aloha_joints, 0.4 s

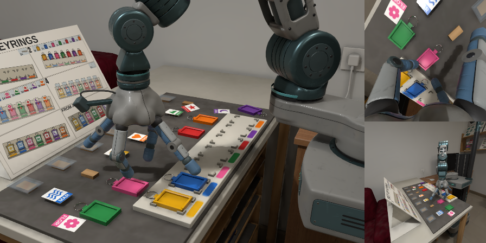R joints 13 -56 18 115 0 47 134, 473 202 910, -1 0 -100, 0 -100 0, 50, tips 0 -35 157, 124 0 138, 0 35 157, -124 0 138. Torso joints 591. Camera 106 743 1276, 41 -82 -39, -89 -45 0
[0.228, -0.986, 0.313, 2.011, -0.004, 0.824, 2.335, 0.31, 0.000, -0.035, 0.157, 0.124, 0.000, 0.138, 0.000, 0.035, 0.157, -0.124, 0.000, 0.138, 0.591]

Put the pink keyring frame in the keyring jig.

[0.211, -0.953, 0.371, 1.960, 0.001, 0.808, 2.315, 0.31, 0.000, -0.035, 0.158, 0.124, 0.000, 0.138, 0.000, 0.034, 0.158, -0.124, 0.000, 0.138, 0.591]
